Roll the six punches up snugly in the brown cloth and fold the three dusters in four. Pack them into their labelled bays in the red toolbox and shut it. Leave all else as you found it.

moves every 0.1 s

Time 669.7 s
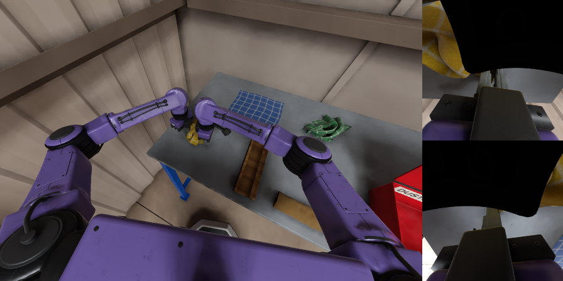C556 R494647347500600500527500596000e563589299 L467648361500600499443499418012e403588307 E509556

hold
L499502500500500501497
L500501500500500500500
L500501500500500500497e500504499
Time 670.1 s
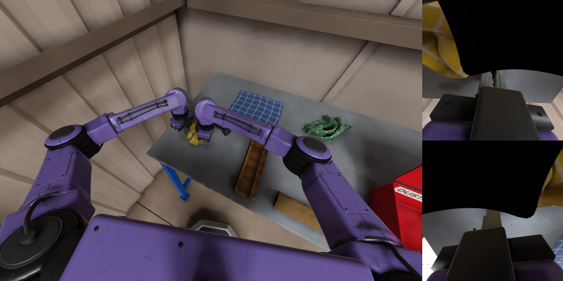C556 R494647347500600500527500596000e563589299 L467648361500600500443500418007e403588307 E509556

L500500500
L500501500500500500497
hold
hold
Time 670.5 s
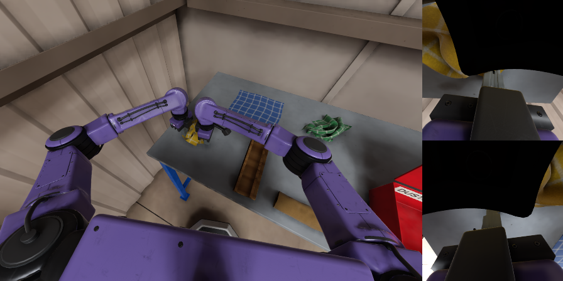C556 R494647347500600500527500596000e563589299 L467647360500600500443500418003e402588307 E509556

R501503499 L499501500500500500504
R502503497 L498500500
R503503495499501500500 L497500499500499500500
R503503492499502500500 L495500498
